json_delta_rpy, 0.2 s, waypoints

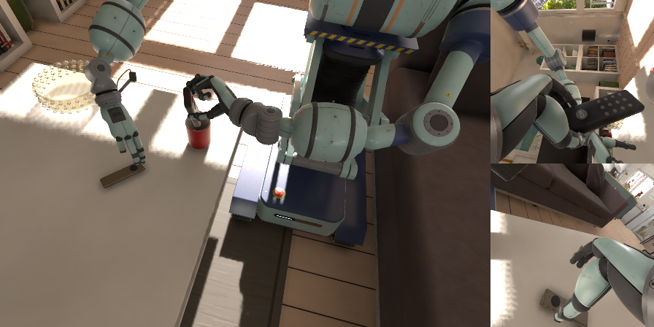R 374 -539 96, 12 1 -99, 69 72 9, 84, tips 15 -3 125, 24 96 126, 6 97 125, -10 41 66. L 310 -371 265, 11 -88 -46, 85 33 -42, 46, tips 15 -14 124, 24 -76 125, 6 -76 125, -10 -42 56. Camera 799 -153 761, -57 -8 -82, -23 97 7

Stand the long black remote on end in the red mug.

{"right": {"position": {"x": -1.8, "y": -5.2, "z": -5.7}, "rotation": {"roll": -1.5, "pitch": 1.8, "yaw": 2.6}, "thumb": {"thumb_x": 0.1, "thumb_y": 0.1, "thumb_z": 0.0}, "index": {"index_x": 0.0, "index_y": 0.2, "index_z": 0.0}, "middle": {"middle_x": 0.0, "middle_y": 0.2, "middle_z": 0.0}, "ring": {"ring_x": 0.0, "ring_y": 0.0, "ring_z": 0.1}}, "left": {"position": {"x": -28.4, "y": -4.9, "z": 4.3}, "rotation": {"roll": -0.1, "pitch": -7.1, "yaw": -5.8}, "grip": 0.33, "thumb": {"thumb_x": 2.1, "thumb_y": -25.7, "thumb_z": -5.2}, "index": {"index_x": -1.2, "index_y": 13.1, "index_z": -2.6}, "middle": {"middle_x": 0.2, "middle_y": 13.1, "middle_z": -3.7}, "ring": {"ring_x": 0.0, "ring_y": 0.0, "ring_z": -0.1}}}
